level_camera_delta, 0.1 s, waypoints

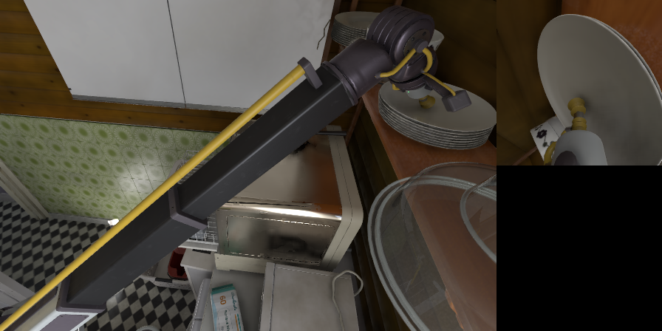R 353 245 434, 69 70 22, -60 71 -37, 40. Camera 2006, 1 69 72, 100 -2 0

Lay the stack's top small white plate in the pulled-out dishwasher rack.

R487502495499501506500
